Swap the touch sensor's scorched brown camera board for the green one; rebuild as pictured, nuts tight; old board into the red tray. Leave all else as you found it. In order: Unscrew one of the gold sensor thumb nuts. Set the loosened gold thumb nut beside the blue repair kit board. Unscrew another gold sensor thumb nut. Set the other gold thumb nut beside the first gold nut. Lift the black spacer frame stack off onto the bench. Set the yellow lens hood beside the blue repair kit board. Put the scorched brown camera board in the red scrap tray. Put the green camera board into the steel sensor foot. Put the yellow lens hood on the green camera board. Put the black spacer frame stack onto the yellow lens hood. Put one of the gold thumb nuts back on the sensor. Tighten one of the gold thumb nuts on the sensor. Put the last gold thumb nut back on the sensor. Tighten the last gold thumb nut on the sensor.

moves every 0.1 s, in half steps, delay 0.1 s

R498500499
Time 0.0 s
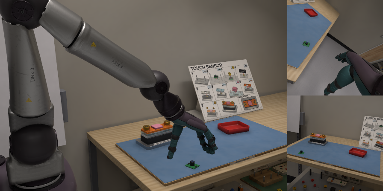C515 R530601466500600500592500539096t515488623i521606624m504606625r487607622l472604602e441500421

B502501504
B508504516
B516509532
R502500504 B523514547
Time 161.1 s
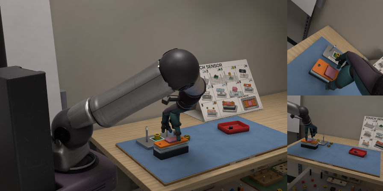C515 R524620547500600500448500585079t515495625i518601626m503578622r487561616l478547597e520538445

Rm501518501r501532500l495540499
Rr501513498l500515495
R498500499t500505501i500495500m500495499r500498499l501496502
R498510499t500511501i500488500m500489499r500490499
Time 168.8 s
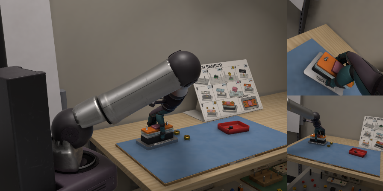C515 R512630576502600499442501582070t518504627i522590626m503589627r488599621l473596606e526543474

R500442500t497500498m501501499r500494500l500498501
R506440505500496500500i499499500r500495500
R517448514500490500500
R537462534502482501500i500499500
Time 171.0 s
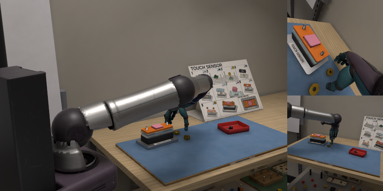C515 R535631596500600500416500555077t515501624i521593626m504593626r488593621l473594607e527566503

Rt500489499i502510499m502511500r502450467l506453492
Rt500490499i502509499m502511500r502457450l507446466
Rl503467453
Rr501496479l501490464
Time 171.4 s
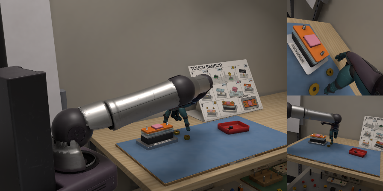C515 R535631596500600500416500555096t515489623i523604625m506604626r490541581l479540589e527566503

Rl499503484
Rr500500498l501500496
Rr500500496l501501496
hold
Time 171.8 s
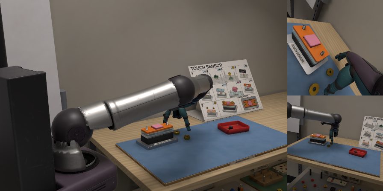C515 R535631596500600500416500555096t515488623i523605624m506606626r490540569l479539562e527566503

Rl500500498
Rl500500499
Rt500506501i500496501m500497500
R500500497t500517501i500485501m500489499
R500502497t500516501i500485501m500489500
R500504497t500513500i500488500m500488500
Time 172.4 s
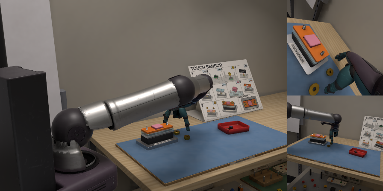C515 R535631596500600500416500555091t515494624i523600625m506602625r490540567l479539560e527566503

R500506497t500513500i500489500m500488500
R500506497t500515500i500489500m500488500
R500506497t500508500i500489500m500488500
R498504496t500504500i500490500m500488500
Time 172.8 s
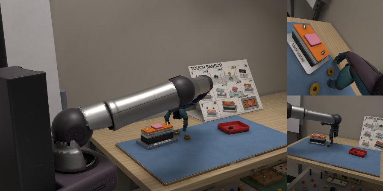C515 R535632596500600500416500555052t515515624i523581626m506584625r490540567l479539560e527567503

R498504496t500502500i500495500m500493500
R500504497i500496500m500495500
R500504497t500503500m500497500
R498504499t500501500m500499500
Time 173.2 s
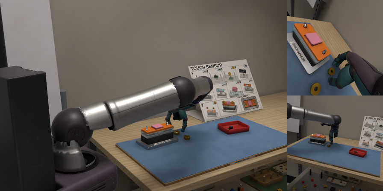C515 R535633596500600500416500555041t515518624i523574626m506575625r490540567l479539560e527567503

R498506499t500507499i500496499m500496499r500501498l500500499
R498506499t500502500i500499500m500499500r500501500l501500500
R500506497t500509499i500496499m500495499r500501498l500500499
R500504497t500498500i500502500m500501500r500500501l500500501
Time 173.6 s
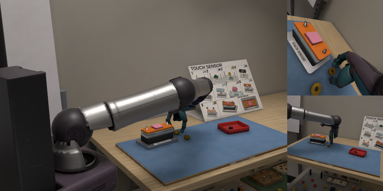C515 R535635596500600500416500555034t515522624i523571625m506572625r490540566l479539559e527568503

R500504497
R498506499
R498506499
R498506499
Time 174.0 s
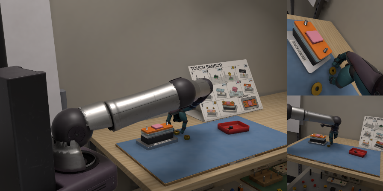C515 R535635596500600500416500555036t515521624i523572625m506573625r490540566l479539560e527568503

R500504497
R500504497
hold
hold
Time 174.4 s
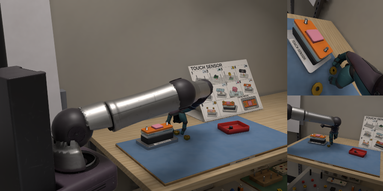C515 R535637596500600500416500555037t515521624i523573625m506573625r490540566l479539560e527569503

R498498499
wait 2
Rt500509500i500492500m500491500
Rt500511500i500489500m500489500
Rt500511500i500489500m500489500
Rt500502500i500500499m500500499r500500499l500500499
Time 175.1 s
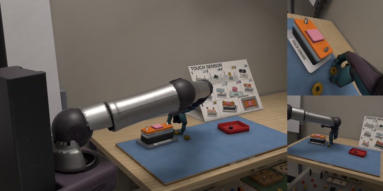C515 R535637596500600500416500555023t515527624i523566625m506565625r490540566l479539560e527569503

Rt501510497i499498498m500498498r500500497l500500498
Rt502517494i499494497m500495496l501500497
R500494497t502517494i499492498m500493497r500500497
R497482497t501516495i499490498m500491497r500500497l501501497e501500498
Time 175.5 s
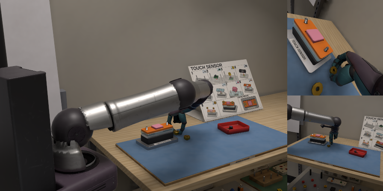C515 R535637596500600500416500555021t516530623i523567625m506565624r490540564l479539558e527569503

R497464497r500500497
R494440495500498500500r500500497l500500498
R491416489500492500500r500500497l500500498
R477396481500480500500
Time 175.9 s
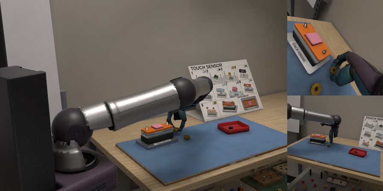C515 R534630595500600500416500554020t515530624i524566625m507565624r490540560l479540555e527565502

R462390468500466500500r500501497l500501498
R443398452500450500500
R426420438500434500500e492462488
R411448425500422500500r500501499l500501498
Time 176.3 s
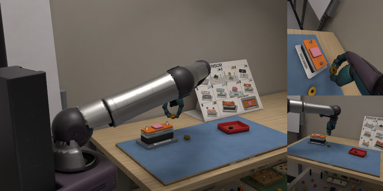C515 R528612590500600501406500535020t515530624i524566625m507565624r490541557l478541553e525556500

R406478419499414502500
R406502419497414500500
R413518427497422500500r499501499
R426528438499436502500
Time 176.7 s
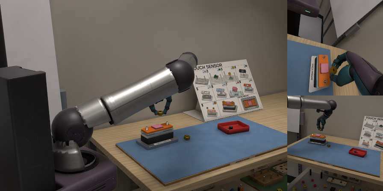C515 R514608578500600501400500493020t515530624i524566625m507565624r490542557l478542551e525553497

R445530451499450502500e505510497
R463526466499466502500
R477520478500480500500
R488512490500490500500
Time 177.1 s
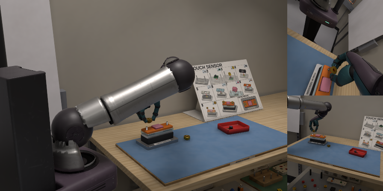C515 R503613570500600500408500461020t515530624i524566625m507565624r490542556l478542551e525553496

hold
hold
hold
R498504499
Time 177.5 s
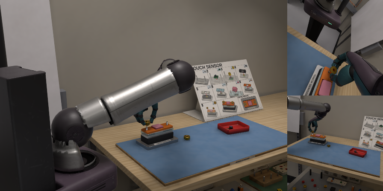C515 R502615569500600500410500457020t515530624i524566625m507565624r490542556l478542551e526553497

R497510497
R497514497
R498514499
R498514499
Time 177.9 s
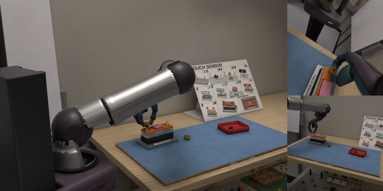C515 R502617569500600500410500457020t515530624i524566625m507565624r490542556l478542551e526554497

R498514499500502500500
R500510497500512500500
R500504497500526500500
R501500498500550500500
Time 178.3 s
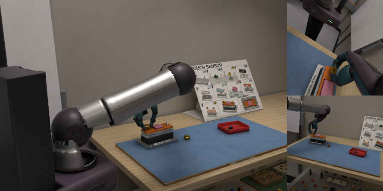C515 R502619569500600500407500462020t515530624i524566625m507565624r490542556l478542551e526555496

R501500498500574500500
R503500497502600501500e512474408
R503500497502618501500
R503500497502630501500
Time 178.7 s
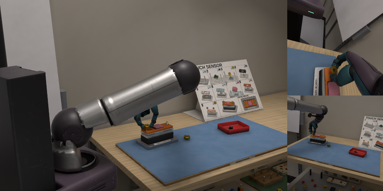C515 R502619568500600500401500514020t515530624i524566625m507565624r490542556l478542551e528550482

R503500497500634500500
R501500496501636498500
R501500496501636498500
R501502496503634500500
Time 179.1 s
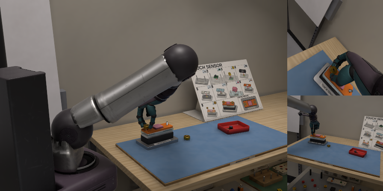C515 R502619568500600499433501574020t515530624i524566625m507565624r490542556l478542551e523538470

R500502497503628500500
R501502496503606500500
R501500496501580498500
R501500496501560498500
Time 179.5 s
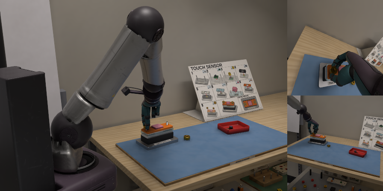C515 R502619568499600500503500600020t515530624i524565625m507564624r490542556l478542551e495510474

R501502496500550497500
R501502496498548499500e400462560
R501502496498546499500
R501502496500542500500t502517495i499491497m499493498r500501500
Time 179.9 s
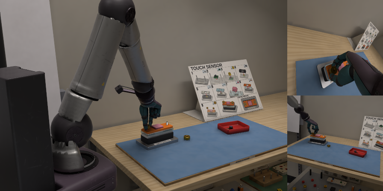C515 R501619568500600500529500596020t515530624i524565625m507564624r490542556l478542551e482504481

R501500496500538500500
R501502496498536499500
R501502496498536499500
R500502497498536499500e415500546
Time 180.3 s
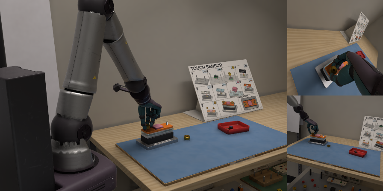C515 R501619568499600500553500585020t515530624i524565625m506564625r490543556l478542551e462500492

R500500497498536499500
R501500496498536499500
R501502496498544499500e419514544
R500502497498556499500e417518546
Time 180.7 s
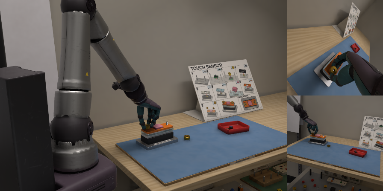C515 R501619568499600501568500574020t515530624i524565625m506564625r490543556l478542551e453501497

R500500497498564499500
R500500497497570497500
R500500497497588497500
R500502497498610499500
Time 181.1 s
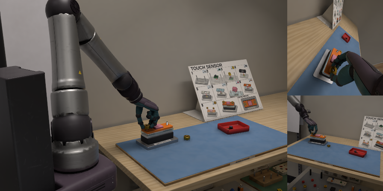C515 R501619568499600501590500543020t515529624i524565625m506564625r490543556l478542551e440504503

R500502497498628499500
R500502497497634500500
R498502499497636500500
R498502499497636500500
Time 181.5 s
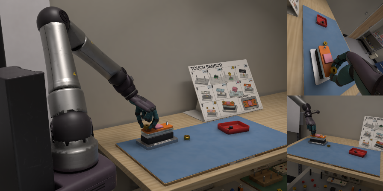C515 R501619568500600501592501461020t515529624i524564624m506564624r490543556l478542551e428516520

R497502497497636500500
R497502497497632503500
R498502499497614503500
R498502499497590503500
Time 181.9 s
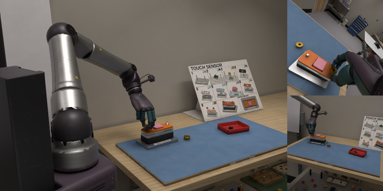C515 R501619568501600501546501411020t514529624i524564624m506564625r490543556l478542551e431526531

R497500497497556503500
Rt504518495
hold
hold
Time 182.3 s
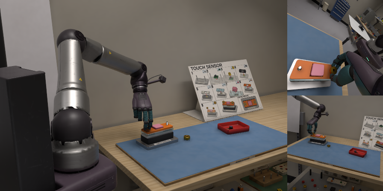C515 R501619568500600500515500401020t515529624i524565624m506564625r490543556l478542551e437532538

hold
R500500497500490500500t502514496i498493498m500495498
R503502497500476500500t501506499i499497500m500498500
R503502497500450500500t500499500i500501500m500501500
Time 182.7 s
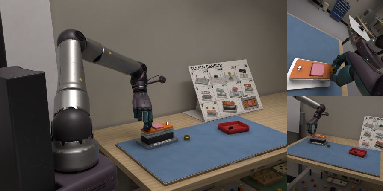C515 R501619568500600500520500402021t516529624i523566625m506564625r490543556l478542551e436531537

R503500497500426500500t499497500i501503500m500503500
R500500497500398500500t499497500m500504500
R500498497501380498500
R498498496501368498500t500499500i500499500m500501500
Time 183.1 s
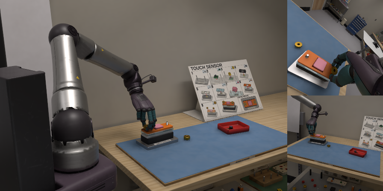C515 R501619568499600500560500420027t515526624i524568625m506567625r490543556l478542551e432526532

R498496496501366498500
R497496497500364497500e510426407
R497498497500364497500
R497498497501364498500
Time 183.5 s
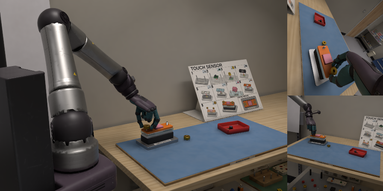C515 R502619568500600500600500496027t516525624i524567625m506568625r490543556l478542551e430511514

R498500496500368500500
R498498496501396498500t500499500i500501500m500501500r500498503l500498504
R500496497501426498500i500502500m500502500r500499503l500499503
R498496499503448500500t499499500r500498507l501498506
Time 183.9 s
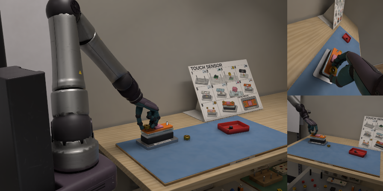C515 R501619568500600499584500554028t516525624i524567625m506568625r490542558l478541553e440504504

R500498497502456501500l501499504
R503498497502460501500r500500504l501499504
R503498497502460501500i499501500r500500502
R500498497500460500500r500500502l500500502e571494463
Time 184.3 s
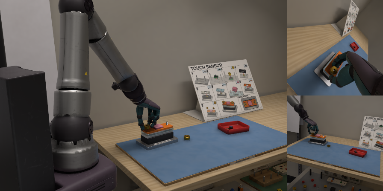C515 R501620568500600499564501577030t515524624i524569625m506570625r490541564l479539558e454501497

R500496497501462498500
R500496497501464498500
R500498497502464501500r500499501
R503498497502464501500
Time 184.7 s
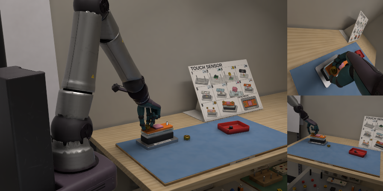C515 R501619568501600499548500588031t515524624i523570625m506570625r490541565l478539559e463501492

R503498497502464501500
R501496498502464501500e582518452
R500496497502464501500
R498498499500450500500
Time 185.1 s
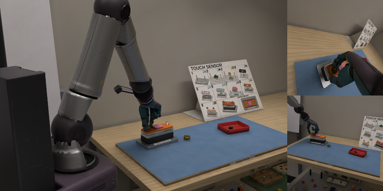C515 R501619568500600499526501597031t515524624i523570625m506570625r490540566l478539559e481504482

R498498499500434500500e632560430
R501498498502420501500
R501494498502404501500e658616427
R503494497502386501500
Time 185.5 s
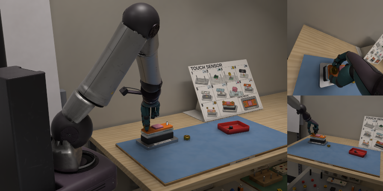C515 R501619568500600499489501599031t515524624i523570625m506570625r490540566l478539559e498511473

R503496497502372501500
R504498498502366501500
R501500498502366501500
R498502499500364500500
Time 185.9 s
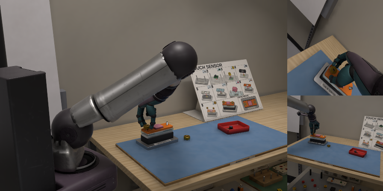C515 R502618568501600500425500566031t515524624i523570625m506570625r490540566l478539559e522536467

R496502499497364500500
R496502499497364500500
R494502500497380500500
R494502500497402500500
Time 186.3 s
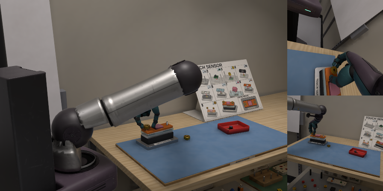C515 R502619568500600502401500484031t515524624i523570625m506570625r490540566l478539559e528553488

R496500499496436499500
R496500499497466497500
hold
hold
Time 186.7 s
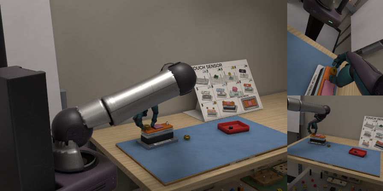C515 R502619568500600500410500457031t515524624i523570625m506570625r490540566l478539559e526555496

hold
R498500499500506500500t500504500i500494500m500496500
R498498499500516500500i500491500
R500498497500534500500t500504500m500496500
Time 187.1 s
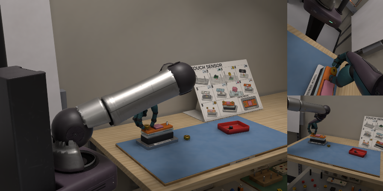C515 R501619568500600500409500460025t515526624i523566625m506567625r490540566l478539559e526555496

R500498497500556500500t500501500i500502500m500496500
R500500497500588500500t500499500m500496500e514480421
R500500497500614500500t501503500i500498500m500499500
R501498496500632500500t501511497i499492499m500496498r500501498l501500499
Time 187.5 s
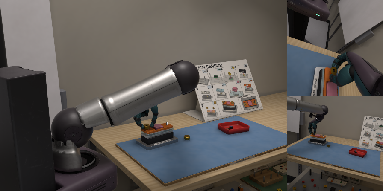C515 R501619568500600500400501503024t515526624i524566625m506565625r490540566l478539559e528551485

R501498496502638501500t502518495i499489498m500493497r500500497l501500497
R500498497502640501500t502520494i499489497m500491496
R500498497503638500500t503519494i498488496m500490496r500500497
R500498497503636500500r500500497l501500498
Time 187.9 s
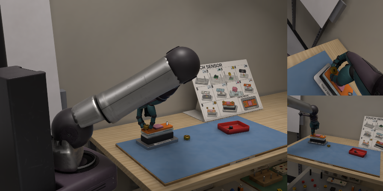C515 R501619568500600499427501568021t514529624i524564626m506565625r490540563l479539557e524540471

R500500497503632500500l501501498
R500498497503612500500r500500497l500501498
R500498497501588498500l500500498
R500498497501568498500
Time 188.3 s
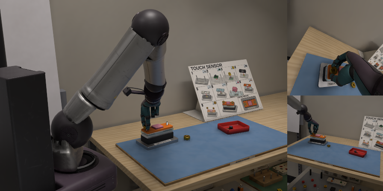C515 R501619568499600499497501600020t514529624i524564625m506565625r490540560l479540554e498511473

R500498497501560498500t504519495r500501497l500501498
R500498497501556498500e382454563
R500498497501550498500
R500498497500542500500t504519494r500501499l500501499
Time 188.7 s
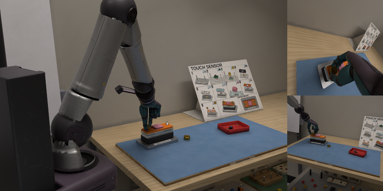C515 R501619568500600500531500595020t514529624i524564625m506564625r490541557l478541552e478503484

R500498497500538500500
R500498497498536499500
R500498497500536497500r499501499
R500498497500536497500e416500541
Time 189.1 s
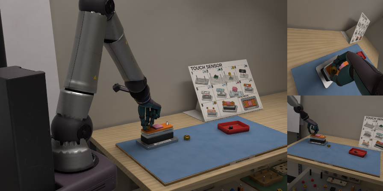C515 R501619568499600500549500587020t515529624i524564625m506564625r490542557l478542551e467501490

R500498497500536500500
R500498497500540500500
R500498497500548500500
R500498497498554499500e413518544
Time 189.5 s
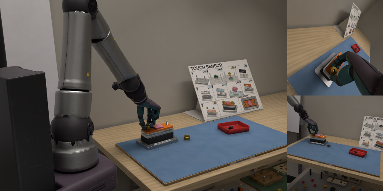C515 R501619568499600500570501571020t515529624i524564625m506564625r490542556l478542551e450501498

R500498497498558499500e424520541
R500498497500560497500
R500498497500580497500e430530549
R501498498498606499500
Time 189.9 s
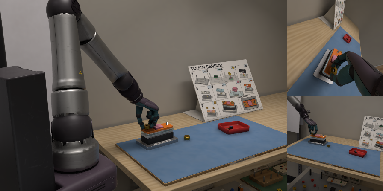C515 R501619568500600500591500541020t515529624i524564625m506564625r490542556l478542551e437505505

R501498498498626499500
R500498500500636500500
R498498499500638500500
R498498499499638502500m499492497r500501500
